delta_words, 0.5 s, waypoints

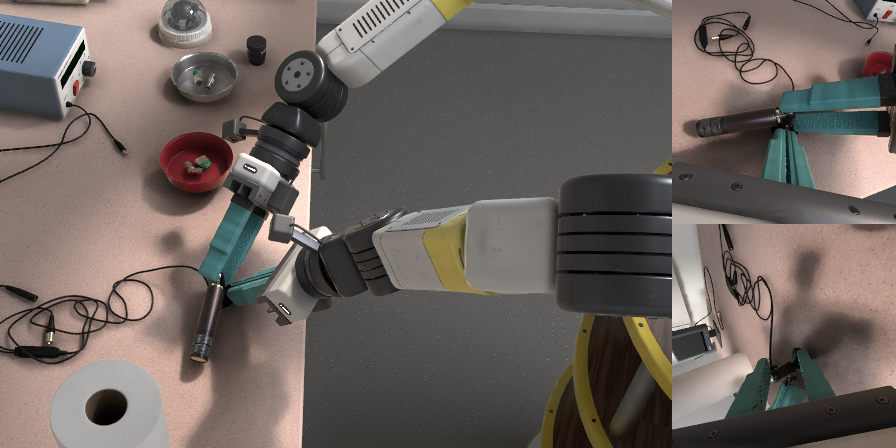R -103 964 743, -42 55 -72, 28 84 47, 36. L -71 969 715, -62 72 31, 45 0 89, 1. Camera 996, 4 76 65, 100 -5 0

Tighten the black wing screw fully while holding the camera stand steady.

R right 1 down 6 tipaway 0 close 1 L right 1 down 1 away 1 tipnear 17 tipleft 10 close 1
